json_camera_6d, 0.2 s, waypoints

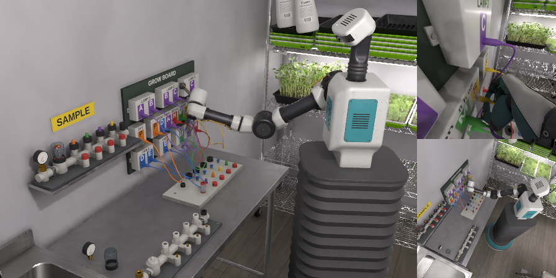R -84 -95 2115, -45 66 61, 55 -34 77, 0, tips 16 35 106, 19 56 108, 7 45 63, -10 43 56, -22 42 51. Base. Camera 975, 0 -92 -40
{"arm": {"position": [-0.084, -0.095, 2.115], "rotation": [-0.709, -0.673, 0.210, 0.546, -0.335, 0.768], "gripper": 0.000, "thumb": [0.016, 0.035, 0.106], "index": [0.019, 0.056, 0.108], "middle": [0.007, 0.045, 0.063], "ring": [-0.010, 0.043, 0.056], "little": [-0.022, 0.042, 0.051]}, "base": [0.000, 0.000, 0.000]}

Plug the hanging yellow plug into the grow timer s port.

{"arm": {"position": [-0.085, -0.099, 2.113], "rotation": [-0.708, -0.674, 0.209, 0.546, -0.335, 0.768], "gripper": 0.000, "thumb": [0.021, 0.060, 0.089], "index": [0.024, 0.033, 0.090], "middle": [0.007, 0.045, 0.063], "ring": [-0.010, 0.043, 0.056], "little": [-0.022, 0.042, 0.051]}, "base": [0.000, 0.000, 0.000]}
